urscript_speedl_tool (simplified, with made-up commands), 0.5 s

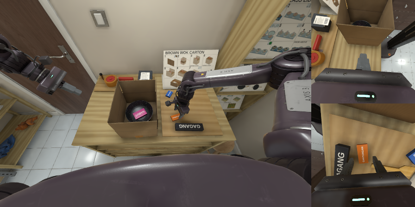R 151 611 332, 0 100 0, -32 0 95, 58. L -373 386 323, 58 82 2, 3 0 -100, 0. Base. Head -6 56. Camera 1491, 0 83 56, 100 0 0

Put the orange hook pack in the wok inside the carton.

right: speedl(in_tool([-0.001, 0.000, 0.099, -0.01, -0.01, 0.00]), a=5)
right: rq_move(120)
left: speedl(in_tool([0.000, 0.000, 0.000, 0.00, 0.00, 0.00]), a=5)
left: rq_move(255)
set_base([0.000, 0.000, 0.000])
set_head([0.00, 0.00])
